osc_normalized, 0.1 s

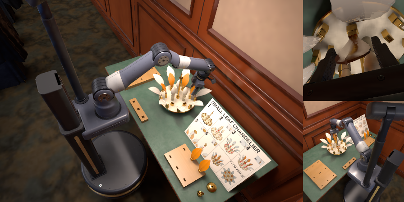R 629 -106 116, -20 13 -97, -52 -86 -1, 61. Base. Camera -55 -752 1096, 31 55 -78, 88 -48 1

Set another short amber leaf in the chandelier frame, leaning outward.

[0.005, -0.004, 0.085, 0.000, 0.000, 0.000, -0.11, 0.000, 0.000, 0.000]
